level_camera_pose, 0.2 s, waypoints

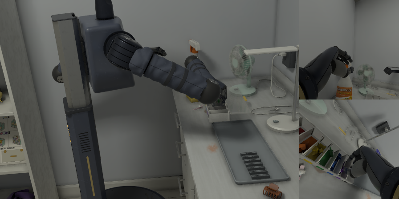R 258 687 1501, 1 98 -18, 100 -1 -2, 12, tips 15 27 124, 15 65 126, 6 44 71, -9 41 64, -22 40 57. L 28 521 1758, 98 13 -16, -20 86 -48, 15, tips 15 -32 124, 21 -62 125, 4 -62 125, -13 -62 121, -28 -64 109. Base. Camera 753, -3 39 92, 100 8 0
R565672625501598482600499498012t500500500i500500500m500500500r500500500l500500500 L507630690598513484480586452015t500500500i500500500m500500500r500500500l500500500 B500500500

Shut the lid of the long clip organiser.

R566669634505599490600495497013t500499500i500501500m500500502r500500502l500500501 Lt501500500
